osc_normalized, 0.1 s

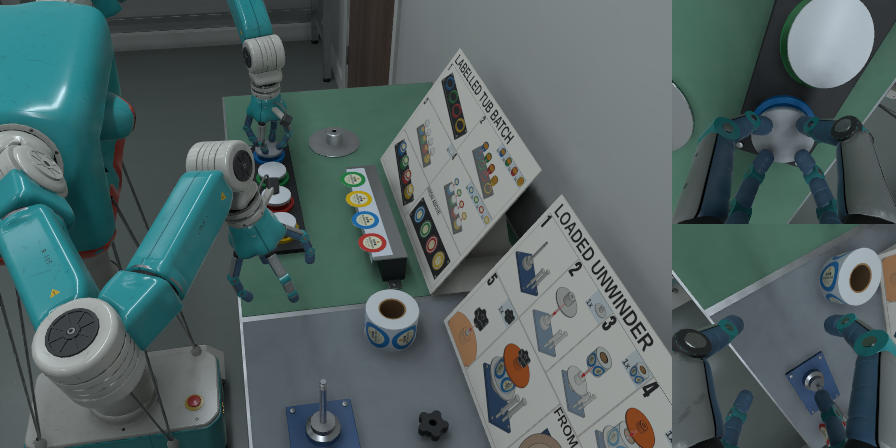R 382 -349 157, 31 -6 -95, 29 -95 16, 93, tips 0 -53 123, 53 0 123, 0 53 123, -53 0 123. L 414 165 50, -1 0 -100, -39 -92 0, 33, tips 0 23 123, 23 0 122, 0 -23 122, -23 0 122. Base. Camera 332 -1064 883, 14 74 -66, 98 -18 2

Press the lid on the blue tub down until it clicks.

[0.000, 0.000, 0.000, 0.000, 0.000, 0.000, -0.48, 0.000, 0.000, 0.000, 0.000, 0.000, 0.000, 0.000, 0.000, 0.000, 0.000, 0.000, 0.000, 0.000, -0.001, -0.014, 0.000, 0.000, 0.000, 0.41, 0.000, 0.000, 0.000, 0.000, 0.000, 0.000, 0.000, 0.000, 0.000, 0.000, 0.000, 0.000, 0.000, 0.000, 0.000]
